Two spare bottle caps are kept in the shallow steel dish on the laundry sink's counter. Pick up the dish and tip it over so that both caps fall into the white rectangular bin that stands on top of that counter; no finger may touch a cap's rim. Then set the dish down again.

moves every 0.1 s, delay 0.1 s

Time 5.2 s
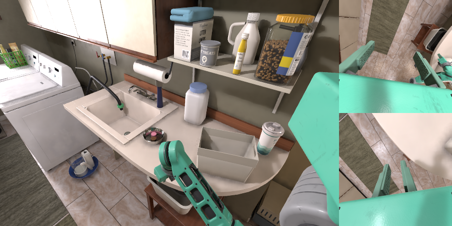C535 R495669362490596528585493552026e558644280 L404576252498600506550496587104e479546200 E421536

R495495561506517506500
R494496561506518507500
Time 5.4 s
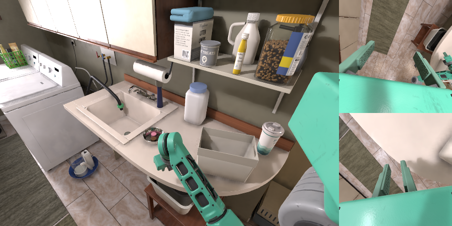C535 R494668374491594532591495541026e553643286 L404576252498600506550496587104e479546200 E421536

R494497562506518507500
R494499560506518508500
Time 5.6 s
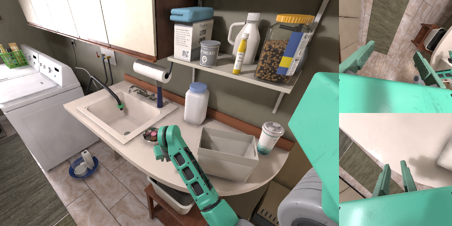C535 R493667387491592537596498529026e549641293 L404576252498600506550496587104e479546200 E421536

R494501557506518509500
R495503554507518509500
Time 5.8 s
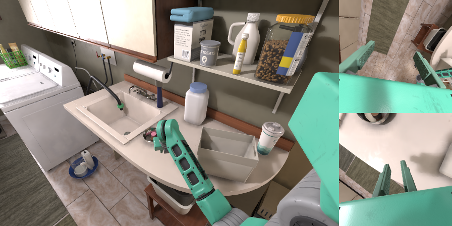C535 R491667399491591541599502517026e546640299 L404576252498600506550496587104e479546200 E421536

R494504551507517509500
R495506546507517510500
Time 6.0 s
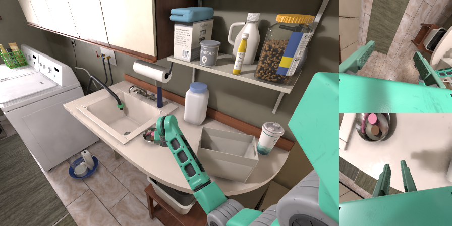C535 R490667410491588546600508504026e543638304 L404576252498600506550496587104e479546200 E421536

R495508542506517511500
R496509536506517511500
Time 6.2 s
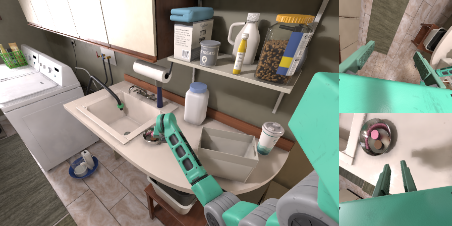C535 R489669419491586551599515493026e542636309 L404576252498600506550496587104e479546200 E421536

R496510530506516511500
R496512524506515511500
